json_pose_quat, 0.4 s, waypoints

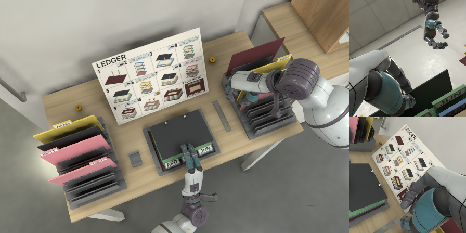R 849 -221 254, 1 0 -100, 82 57 1, 13, tips 21 41 153, 34 75 154, 9 75 155. L 789 -17 86, 99 -12 -2, -2 7 -100, 0, tips 23 -48 153, 29 -66 152, 5 -65 153. Base. Camera 539 124 1114, 35 -13 -93, -36 -93 -1
{"right": {"position": [0.849, -0.221, 0.254], "rotation": [0.007, 0.465, 0.885, 0.002], "gripper": 0.013, "thumb": [0.021, 0.041, 0.153], "index": [0.034, 0.075, 0.154], "middle": [0.009, 0.075, 0.155]}, "left": {"position": [0.789, -0.017, 0.086], "rotation": [0.480, -0.456, 0.551, -0.507], "gripper": 0.000, "thumb": [0.023, -0.048, 0.153], "index": [0.029, -0.066, 0.152], "middle": [0.005, -0.065, 0.153]}, "base": [0.000, 0.000, 0.000]}

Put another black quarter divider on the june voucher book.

{"right": {"position": [0.877, -0.271, 0.262], "rotation": [0.025, 0.585, 0.810, 0.021], "gripper": 0.014, "middle": [0.008, 0.075, 0.154]}, "left": {"position": [0.792, -0.017, 0.078], "rotation": [0.429, -0.500, 0.591, -0.465], "thumb": [0.031, -0.077, 0.141], "index": [0.029, -0.050, 0.144], "middle": [0.006, -0.060, 0.151]}}
